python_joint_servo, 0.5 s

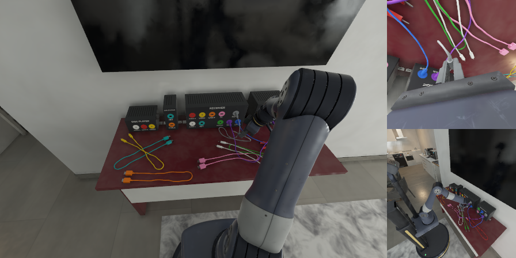R joints 28 38 85 27 56 -93, 526 -154 93, 24 29 -93, -77 64 0, 12. Torso joints 403. Base. Head -6 46. Camera 21 145 676, 69 -7 -72, -10 -100 0
arm.servo_j([0.489, 0.667, 1.480, 0.463, 0.969, -1.627])
arm.gripper.move(0.012)
torso.move(0.403)
base.move(0.000, 0.000, 0.000)
head.move(-0.100, 0.798)

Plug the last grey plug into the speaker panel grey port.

arm.servo_j([0.675, 0.735, 1.306, 0.412, 0.937, -1.259])
arm.gripper.move(0.000)
